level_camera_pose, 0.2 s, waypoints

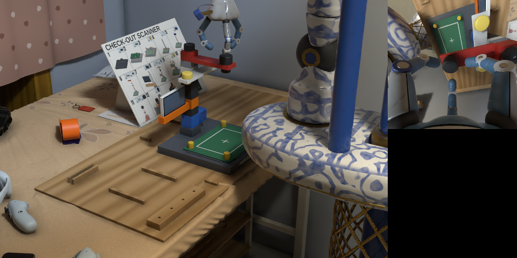R 77 501 1622, 0 100 -1, -18 1 98, 53, tips 0 -34 135, 30 17 136, -30 17 136. Base. Camera 829, 0 42 91, 100 1 0
R519625655500600499482501598053t500500500i500500500m500500500 B500500500

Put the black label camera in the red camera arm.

R509621653500600499482501598064t500494507i505503505m495503505
